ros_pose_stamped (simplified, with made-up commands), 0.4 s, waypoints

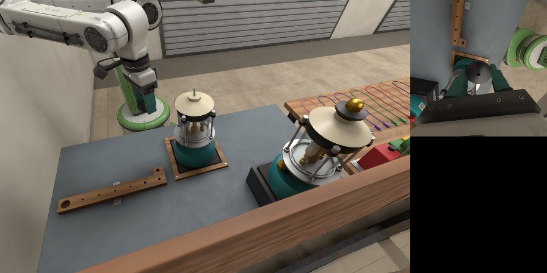R 630 -141 263, 0 -1 -100, -99 -17 0, 51. Base. Camera 1107 -257 637, -54 39 -75, 55 83 4
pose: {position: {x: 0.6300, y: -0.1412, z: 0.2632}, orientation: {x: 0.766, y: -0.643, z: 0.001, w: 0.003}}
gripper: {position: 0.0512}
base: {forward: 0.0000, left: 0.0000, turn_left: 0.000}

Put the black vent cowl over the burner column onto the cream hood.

pose: {position: {x: 0.6928, y: -0.0217, z: 0.3650}, orientation: {x: 0.766, y: -0.643, z: 0.000, w: 0.001}}
gripper: {position: 0.0464}
base: {forward: 0.0000, left: -0.0001, turn_left: 0.000}
